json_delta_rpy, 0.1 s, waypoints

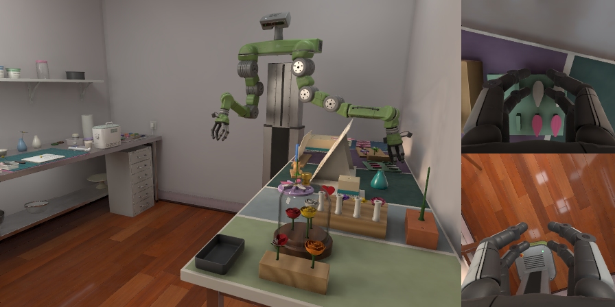R 420 -197 115, 37 0 -93, -20 -98 -8, 31, tips 18 -24 146, 18 23 147, -18 23 147, -18 -23 147. L 136 773 51, -9 24 -97, 93 36 0, 25, tips 18 20 147, 18 -20 147, -18 -20 146, -18 20 146. Base. Camera 1938 915 437, -81 -54 -22, -56 83 1

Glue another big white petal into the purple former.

{"right": {"position": {"x": 0.1, "y": -0.2, "z": -0.1}, "rotation": {"roll": 0.1, "pitch": 0.0, "yaw": 0.0}, "grip": 0.26, "thumb": {"thumb_x": 0.0, "thumb_y": 0.1, "thumb_z": 0.0}, "index": {"index_x": 0.0, "index_y": 0.9, "index_z": 0.2}, "middle": {"middle_x": 0.0, "middle_y": 0.9, "middle_z": 0.2}, "ring": {"ring_x": 0.0, "ring_y": -0.9, "ring_z": 0.2}}, "left": {"position": {"x": 0.7, "y": 0.7, "z": -16.6}, "rotation": {"roll": -0.3, "pitch": 0.2, "yaw": -0.4}, "grip": 0.19, "thumb": {"thumb_x": 0.0, "thumb_y": 0.4, "thumb_z": 0.0}, "index": {"index_x": 0.0, "index_y": -0.1, "index_z": 0.0}, "middle": {"middle_x": 0.0, "middle_y": -0.1, "middle_z": -0.1}, "ring": {"ring_x": 0.0, "ring_y": 0.1, "ring_z": -0.1}}, "base": {"forward": -0.1, "left": 0.0, "turn_left": 0.0}}
